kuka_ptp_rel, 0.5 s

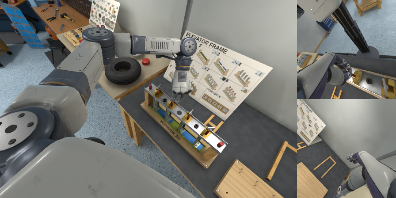R joints 114 90 -64 108 -86 102 -161, 391 -470 556, 0 0 -100, 100 0 0, 96, tips 15 -12 123, 21 106 124, 4 106 125, -13 107 122, -28 104 102. L joints 84 35 -95 80 122 -92 -108, 494 153 226, 0 0 -100, 88 48 0, 0, tips 19 -40 124, 24 -56 126, 7 -49 123, -10 -43 56, -22 -41 51. Torso joints 860. Base. Camera 112 41 705, 51 34 -79, 56 -83 0

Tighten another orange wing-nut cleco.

R: PTP_REL {A1 0.02, A2 -0.02, A3 0.01, A4 0.05, A5 0.00, A6 0.02, A7 0.06}
L: PTP_REL {A1 0.20, A2 -2.31, A3 -0.23, A4 -1.27, A5 -1.79, A6 -4.44, A7 -7.04}
L: SET_thumb({thumb_x -1.1, thumb_y 0.0, thumb_z 0.0})
L: SET_index({index_x -0.4, index_y 1.3, index_z -0.5})
L: SET_middle({middle_x 0.7, middle_y -1.1, middle_z 1.1})
